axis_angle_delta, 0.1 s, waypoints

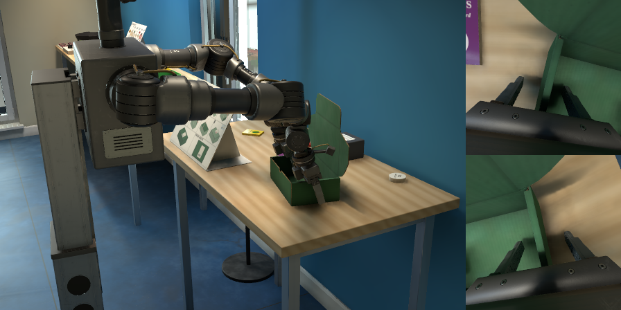R 631 -33 31, 31 -3 -95, -12 -99 -1, 81. L 663 203 31, 31 -2 -95, -11 -99 -1, 77. Base. Camera -93 -1437 739, 29 89 -34, 95 -32 -3

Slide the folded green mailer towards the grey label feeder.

right position: -0.9 0.1 5.5; rotation: 0.91 0.32 -0.27 0.2
left position: -0.9 0.1 5.2; rotation: -0.75 -0.21 -0.63 0.2
base: 0.0 0.0 0.0
